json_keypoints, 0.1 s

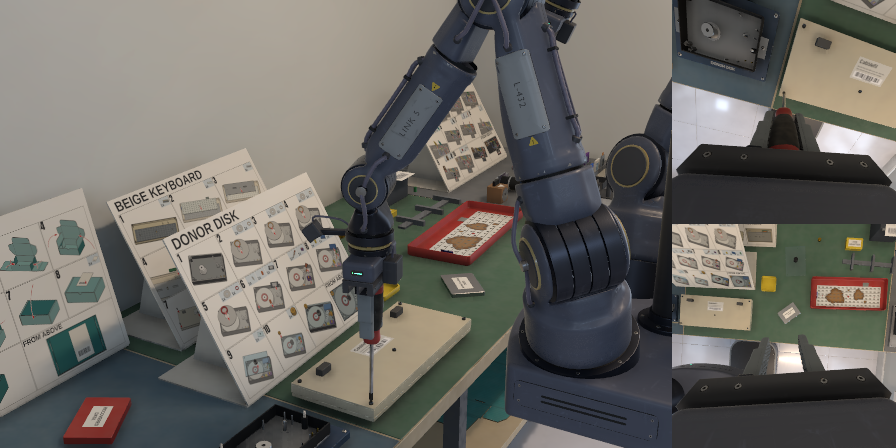R 326 -326 463, 39 5 -92, 15 -99 1, 38. L 352 210 169, 0 0 -100, 19 -98 0, 29. Base. Camera -235 1229 754, 50 -80 -34, -85 -53 -2
{"right": {"points": [279.5, -331.8, 573.4, 321.7, -296.9, 462.8, 330.4, -354.7, 463.3]}, "left": {"points": [352.6, 210.3, 288.9, 356.9, 185.7, 169.0, 347.8, 233.7, 168.8]}, "base": [0.0, 0.0, 0.000]}

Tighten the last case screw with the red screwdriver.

{"right": {"points": [279.3, -332.1, 573.4, 321.5, -297.0, 462.8, 330.2, -354.7, 463.2]}, "left": {"points": [352.3, 209.5, 289.2, 358.8, 201.3, 169.3, 345.8, 216.5, 169.2]}, "base": [0.0, -0.2, 0.000]}
